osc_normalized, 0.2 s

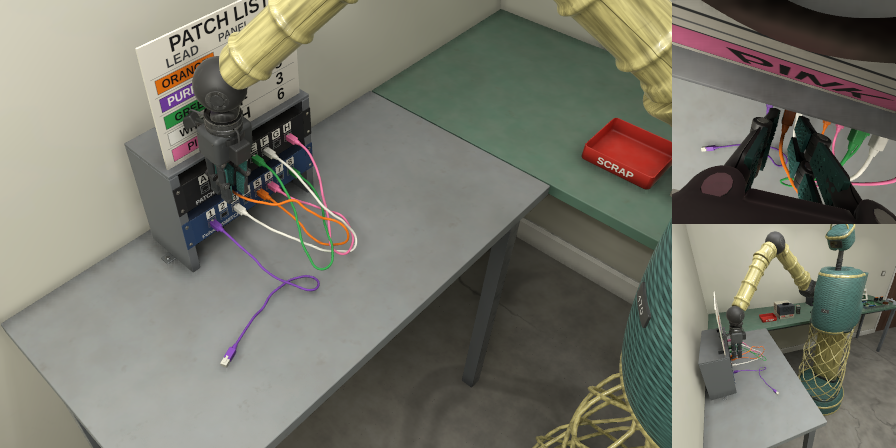R 867 -242 202, 9 -6 -99, -56 -83 0, 23. Base. Camera 496 615 1029, 14 -68 -72, -98 -18 -2

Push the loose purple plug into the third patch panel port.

[-0.040, 0.028, 0.093, 0.006, 0.002, 0.001, 0.59, 0.000, 0.000, 0.000]
